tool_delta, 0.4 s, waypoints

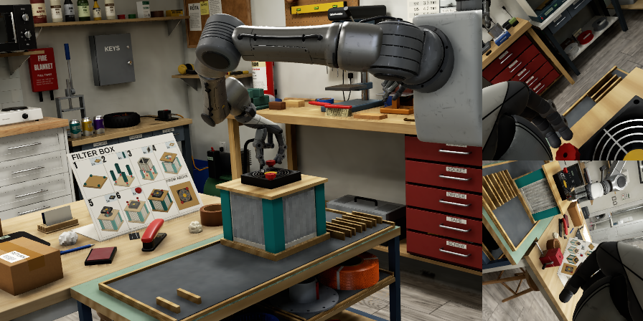R 504 275 2175, -39 82 41, -77 -5 -64, 25, tips 14 22 134, 16 80 135, 7 47 80, -11 43 71. L 58 382 1778, 0 100 0, -84 0 -54, 36, tips 14 -25 134, 26 -76 135, 7 -77 135, -11 -43 72. Base. Camera 617, -1 21 98, 100 7 0

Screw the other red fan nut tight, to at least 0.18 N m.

R500500500500500500501t500500500i500500500m500500500r500500499 L500500501500501499490t501495500i500505500m500505500r499500500 B500500500
